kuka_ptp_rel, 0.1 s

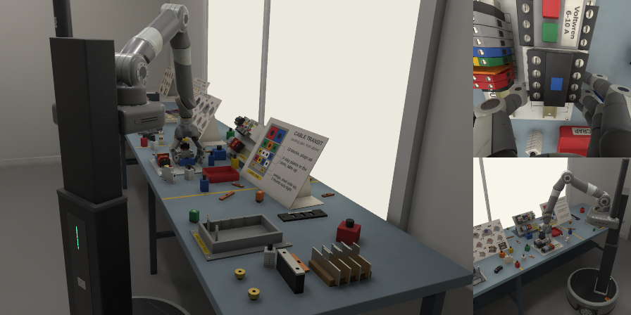R joints -19 55 5 106 -19 22 58, 530 193 40, 1 -1 -100, 87 -49 1, 70, tips 0 -49 176, 30 59 178, 0 44 178, -30 59 178. Torso joints 922. Base. Camera -770 -1126 608, 75 59 -29, 62 -78 3

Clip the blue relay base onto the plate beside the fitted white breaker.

PTP_REL {A1 -0.02, A2 0.69, A3 -0.07, A4 -0.48, A5 0.05, A6 -0.20, A7 0.00}
GRIP(54.2)
